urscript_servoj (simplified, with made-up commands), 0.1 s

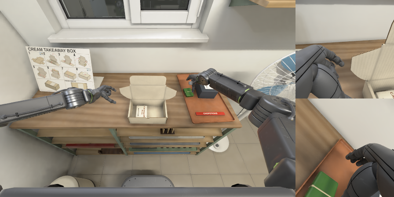R joints 66 40 -83 60 58 -35 28, 687 -290 845, 8 -2 -100, 99 10 8, 81, tips 12 -15 101, 17 92 103, 3 94 103, -11 94 100, -24 92 83. L joints 77 67 -102 116 33 -24 106, 520 177 933, 11 -66 -74, -99 -16 0, 48, tips 13 2 104, 12 -81 105, 5 -37 63, -8 -34 55, -18 -32 50. Torso joints 740. Base. Head 0 52. Camera 130 0 1403, 62 0 -78, 0 -100 0
right: servoj([1.1596, 0.6906, -1.4475, 1.0527, 1.0132, -0.6175, 0.4800])
right: rq_move(0)
right: set_thumb([0.012, -0.015, 0.101])
right: set_index([0.017, 0.092, 0.103])
right: set_middle([0.003, 0.094, 0.103])
right: set_ring([-0.011, 0.094, 0.100])
right: set_little([-0.024, 0.092, 0.083])
left: servoj([1.3355, 1.1765, -1.7766, 2.0191, 0.5745, -0.4170, 1.8548])
left: rq_move(102)
left: set_thumb([0.013, 0.002, 0.104])
left: set_index([0.012, -0.081, 0.105])
left: set_middle([0.005, -0.037, 0.063])
left: set_ring([-0.008, -0.034, 0.055])
left: set_little([-0.018, -0.032, 0.050])
set_torso([0.740])
set_base([0.000, 0.000, 0.0000])
set_head([-0.0012, 0.8992])

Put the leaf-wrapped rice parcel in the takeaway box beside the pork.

right: servoj([1.1649, 0.7048, -1.4486, 1.0656, 1.1127, -0.6769, 0.4042])
right: set_index([0.017, 0.093, 0.102])
right: set_little([-0.024, 0.093, 0.083])
left: rq_move(104)
left: set_thumb([0.013, 0.003, 0.104])
left: set_little([-0.018, -0.032, 0.049])
set_base([0.000, 0.000, -0.0001])
